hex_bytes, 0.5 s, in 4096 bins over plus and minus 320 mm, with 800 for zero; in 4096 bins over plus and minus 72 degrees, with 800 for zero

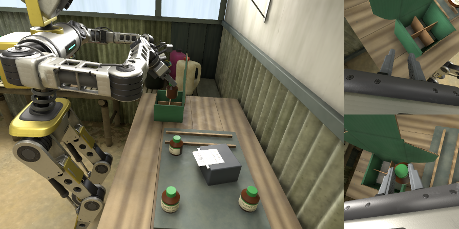R 18 369 881, 60 74 29, 43 0 -90, 28. L -28 429 1122, 46 74 -49, -72 0 -69, 29. Base. Camera 581, 3 52 85, 100 -5 0

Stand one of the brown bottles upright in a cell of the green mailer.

8BF5F498580C7FB7E7CBC800800800800800800BC3800800800
